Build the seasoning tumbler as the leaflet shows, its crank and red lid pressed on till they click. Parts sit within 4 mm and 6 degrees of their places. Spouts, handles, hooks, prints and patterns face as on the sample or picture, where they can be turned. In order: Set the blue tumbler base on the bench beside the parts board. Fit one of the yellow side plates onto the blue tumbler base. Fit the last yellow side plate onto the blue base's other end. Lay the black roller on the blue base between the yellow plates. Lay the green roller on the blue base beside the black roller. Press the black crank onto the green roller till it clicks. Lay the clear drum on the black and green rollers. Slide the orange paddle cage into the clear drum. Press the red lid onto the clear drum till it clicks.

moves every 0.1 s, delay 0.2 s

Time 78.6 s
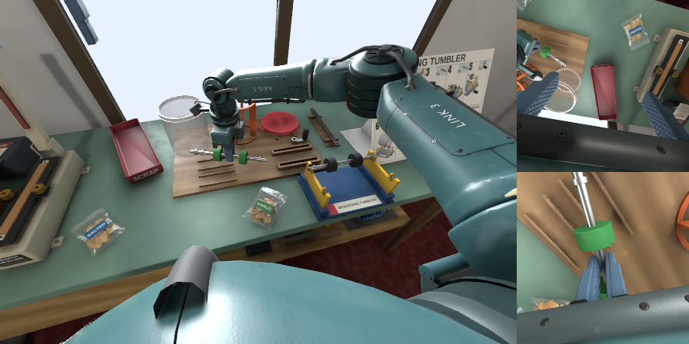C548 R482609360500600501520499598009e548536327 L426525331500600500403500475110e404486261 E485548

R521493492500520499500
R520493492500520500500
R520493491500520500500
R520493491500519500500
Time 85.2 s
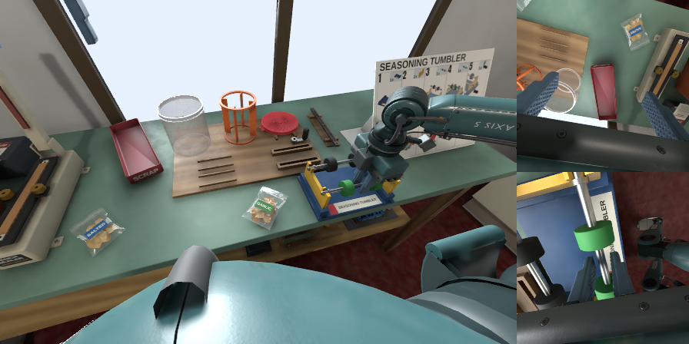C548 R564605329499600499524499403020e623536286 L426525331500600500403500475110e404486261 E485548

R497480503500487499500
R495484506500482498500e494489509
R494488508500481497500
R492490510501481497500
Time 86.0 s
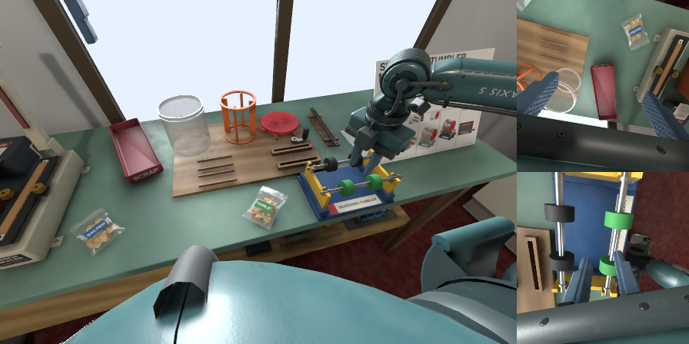C548 R561592334504600501558498419029e619530291 L426525331500600500403500475110e404486262 E485548

R490499512500481497500
R489500512499481497500
R489500513499481497500
R490500513499481496500
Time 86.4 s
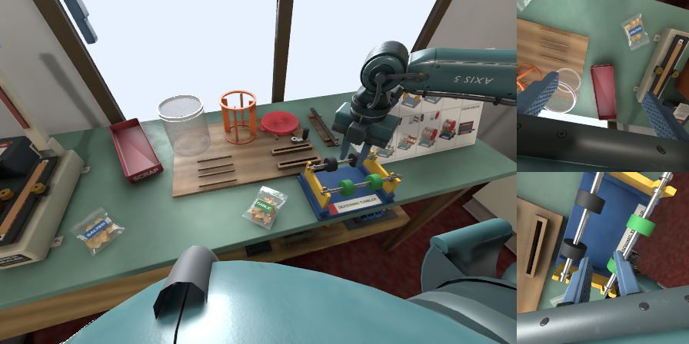C548 R557591339509600502579494439029e614526298 L426525331500600500403500475110e404486261 E485548

R490501512499481496500
R490501512498481496500e483492514
R490502513498481496500
R490502513498481497500
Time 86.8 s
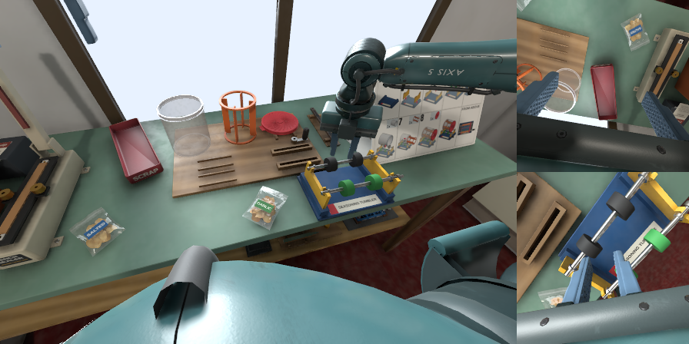C548 R552591344514599504592488463029e608524304 L426525331500600500403500475110e404486261 E485548

R490502513498481497500
R490502513498481496500
R490503513497481495500
R490503513497482496500
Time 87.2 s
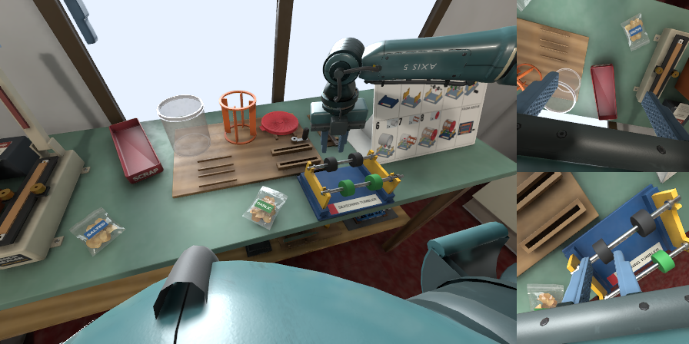C548 R548592350518598505598483490029e601522310 L426525331500600500403500475110e404486261 E485548

R490503512497482496500
R491503512497481496500
R491503513497481496500
R490503513496481496500e482497509
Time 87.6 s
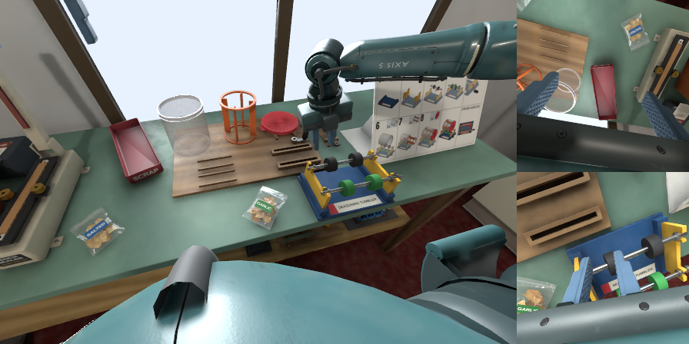C548 R544593355523597506595476518029e594522315 L426525331500600500403500475110e404486261 E485548

R490503513496482495500
R491503513496482495500
R492504513496482495500
R491503513495481496500
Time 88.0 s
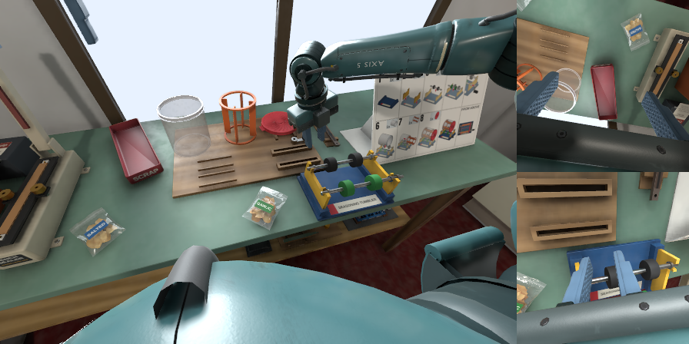C548 R540595361527596508585472545029e586522319 L426525331500600500403500475110e404486261 E485548

R491503513495481496500
R491503513495482495500
R492504513495482495500
R492504513495482495500
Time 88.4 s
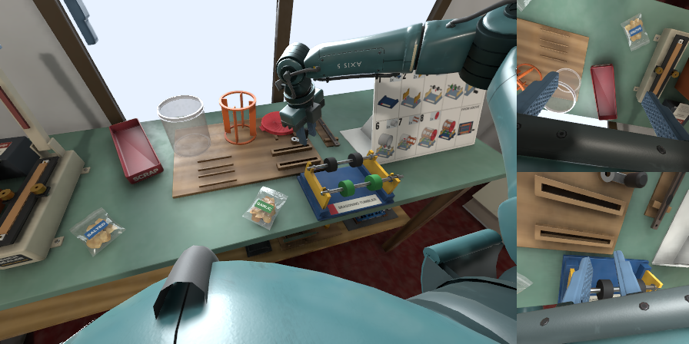C548 R536596366531595509568471568029e579523322 L426525331500600500403500475110e404486261 E485548

R492503514495482495500
R492503513494482495500
R493503513494482495500
R493503514494482495500
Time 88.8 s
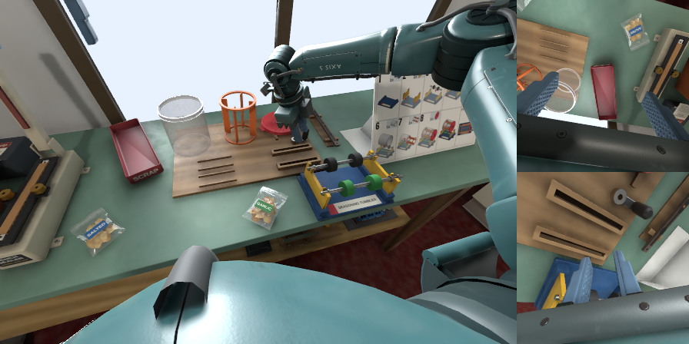C548 R533597372536593511545473585029e571525324 L426525331500600500403500475110e404486261 E485548

R493504514493482495500
R493504514493483495500
R493504514493483495500
R493504514493482494500
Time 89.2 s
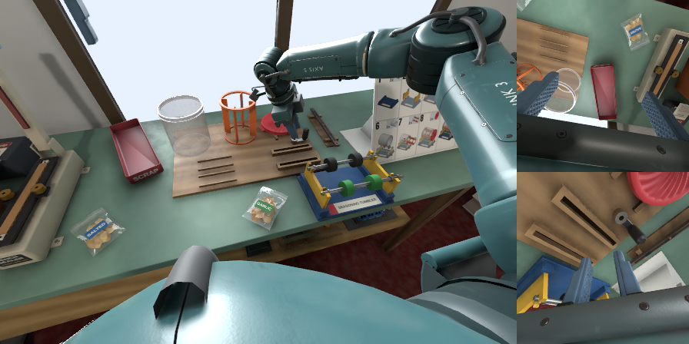C548 R530599378540591512519479596029e564527326 L426525331500600500403500475110e404486261 E485548

R493505513493482494500
R493505513493483494500
R493505512493484495500
R494504511494486496500
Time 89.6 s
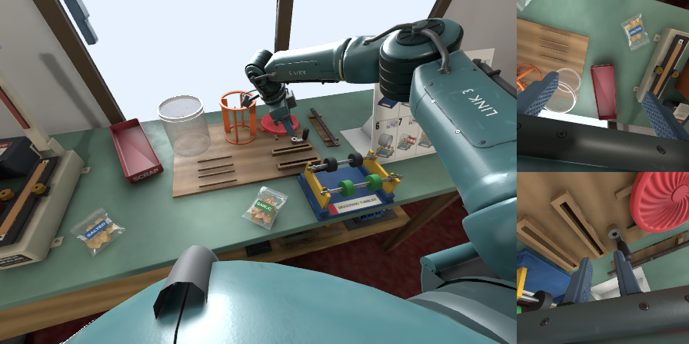C548 R528600383544589513496488599029e555530327 L426525331500600500403500475110e404486261 E485548

R496504508495489497500
R497502504498494498500
R499501501
hold
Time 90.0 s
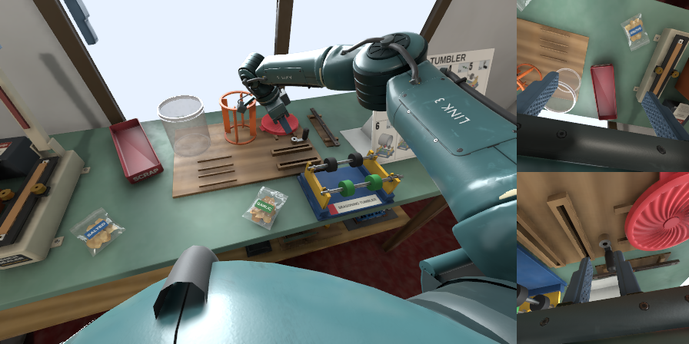C548 R525603388547587514473499596029e547534327 L426525331500600500403500475110e404486261 E485548

R500500500500500500500
hold
R501502501
R506511502
R512520504
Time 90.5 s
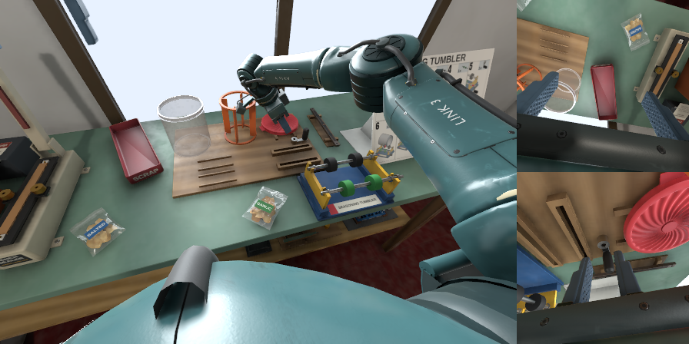C548 R525603388548587515471500596029e547534327 L426525331500600500403500475110e404486261 E485548

R516526505
R516526506
R513523505
R509518503
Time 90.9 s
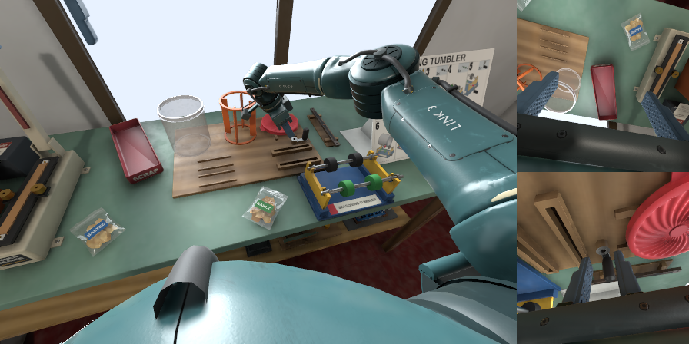C548 R529610390548587515471500596029e548538328 L426525331500600500403500475110e404486261 E485548

R506510502
R503505501
hold
hold
